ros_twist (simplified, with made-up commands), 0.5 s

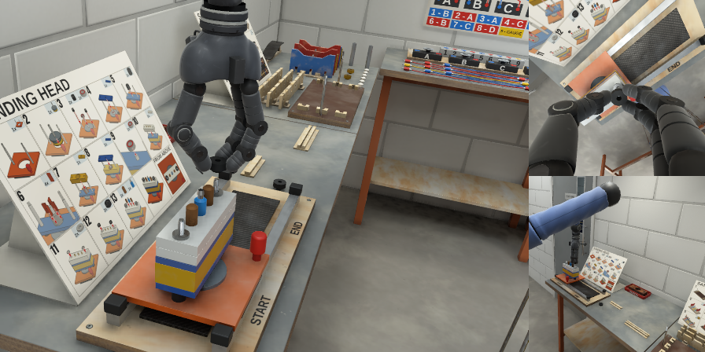R 657 -20 215, 0 0 -100, -73 -68 0, 16, tips 0 -19 176, 15 18 177, -15 20 177. Base. Camera 494 626 521, 13 -89 -44, -98 -19 10

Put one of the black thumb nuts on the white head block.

twist: {linear: {x: -0.002, y: 0.001, z: -0.007}, angular: {x: 0.00, y: 0.00, z: 0.00}}
gripper: {position: 0.001}
thumb: {thumb_x: 0.000, thumb_y: -0.001, thumb_z: 0.002}
index: {index_x: 0.000, index_y: 0.000, index_z: 0.000}
middle: {middle_x: 0.000, middle_y: 0.002, middle_z: 0.002}
cmd_vel: {linear: {x: 0.000, y: 0.000}, angular: {z: 0.000}}
